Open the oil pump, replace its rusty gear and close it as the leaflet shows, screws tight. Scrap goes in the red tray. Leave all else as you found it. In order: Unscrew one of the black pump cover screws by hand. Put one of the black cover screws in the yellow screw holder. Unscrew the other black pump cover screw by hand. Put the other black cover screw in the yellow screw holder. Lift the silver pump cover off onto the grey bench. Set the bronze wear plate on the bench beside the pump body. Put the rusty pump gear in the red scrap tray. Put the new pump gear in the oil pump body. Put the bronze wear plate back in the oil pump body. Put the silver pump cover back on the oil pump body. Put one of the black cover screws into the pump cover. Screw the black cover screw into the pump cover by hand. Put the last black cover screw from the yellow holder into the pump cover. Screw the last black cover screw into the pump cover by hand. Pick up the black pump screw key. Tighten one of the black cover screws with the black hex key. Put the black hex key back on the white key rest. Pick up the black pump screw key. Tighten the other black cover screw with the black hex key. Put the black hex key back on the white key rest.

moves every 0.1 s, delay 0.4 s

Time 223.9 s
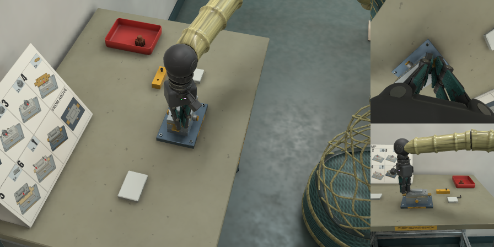C550 R493761472500600501402500478009e563690569

R493500507500556501500e505488494
R496500505501534501513e504492497
R501500498501490501500e499502500
R505500494501457501500
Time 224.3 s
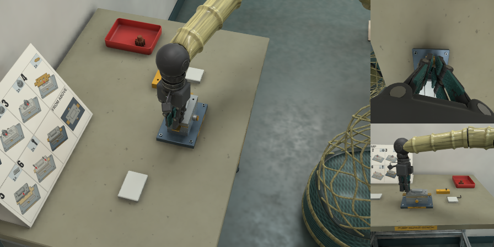C550 R489761472501600500420501560009e564687563

R507500494500445500492
R509499496500443500500
R510500497500443500500e497506509
R510500498500444500500
